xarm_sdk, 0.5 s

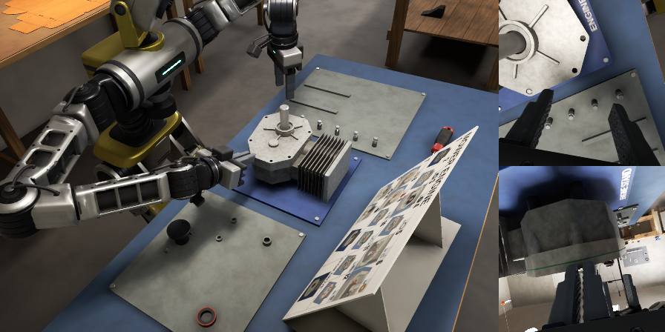R 376 -93 936, 18 91 -38, -98 19 0, 5. L 368 124 998, 1 0 -100, -75 66 0, 58. Base. Camera 770 -687 1577, -40 61 -68, 87 49 -7
right.set_servo_cartesian([375.9, -93.0, 936.2, 179.8, 68.0, -101.2])
right.set_gripper_position(38)
left.set_servo_cartesian([368.0, 124.5, 997.8, -179.9, 0.4, -131.5])
left.set_gripper_position(450)
base.move(0.0, 0.0, 0.0)

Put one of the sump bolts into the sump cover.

right.set_servo_cartesian([376.0, -92.9, 936.4, 179.9, 67.9, -101.1])
right.set_gripper_position(58)
left.set_servo_cartesian([339.4, 186.2, 944.4, -180.2, 0.0, -83.2])
base.move(0.2, 0.0, 0.0)
